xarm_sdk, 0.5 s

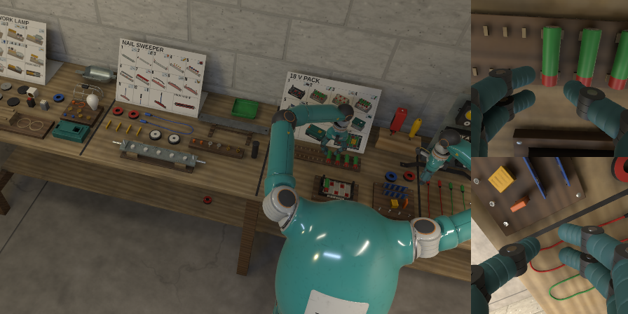R 424 -300 166, 0 0 -100, 91 -41 0, 15, tips 0 -17 145, 12 16 147, -12 16 147. L 559 59 68, -2 0 -100, 0 -100 0, 24, tips 0 21 145, 12 -20 147, -12 -20 147. Base. Camera -785 262 1485, 64 11 -76, 23 -97 6
right.set_servo_cartesian([424.0, -300.2, 165.6, 180.0, 0.2, 65.8])
right.set_gripper_position(102)
right.move_thumb(0.0, -16.8, 145.4)
right.move_index(11.5, 15.5, 146.7)
right.move_middle(-11.5, 15.5, 146.7)
left.set_servo_cartesian([558.9, 59.0, 67.9, -180.0, 1.0, -0.1])
left.set_gripper_position(159)
left.move_thumb(0.0, 20.8, 145.1)
left.move_index(11.5, -19.9, 146.7)
left.move_middle(-11.5, -19.8, 146.6)
base.move(0.0, 0.0, 0.0)

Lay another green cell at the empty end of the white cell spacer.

right.set_servo_cartesian([423.8, -300.2, 166.2, 179.9, 0.1, 65.8])
right.set_gripper_position(103)
right.move_thumb(0.0, -17.2, 145.4)
right.move_index(11.5, 15.4, 146.8)
right.move_middle(-11.5, 15.4, 146.8)
left.set_servo_cartesian([573.4, 58.5, 64.1, -180.2, 0.6, 0.3])
left.set_gripper_position(160)
left.move_thumb(0.0, 20.9, 145.1)
left.move_index(11.5, -19.3, 146.7)
left.move_middle(-11.5, -19.3, 146.5)
base.move(0.0, 0.1, 0.0)
